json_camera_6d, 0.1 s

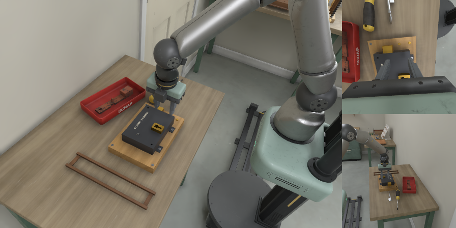R -22 -21 796, -6 60 79, 89 39 -22, 45. Camera 665, 12 -69 -72
{"arm": {"position": [-0.022, -0.021, 0.796], "rotation": [0.444, -0.695, 0.566, 0.894, 0.389, -0.224], "gripper": 0.045}}

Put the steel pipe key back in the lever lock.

{"arm": {"position": [-0.008, -0.050, 0.837], "rotation": [0.448, -0.753, 0.482, 0.894, 0.390, -0.222], "gripper": 0.025}}
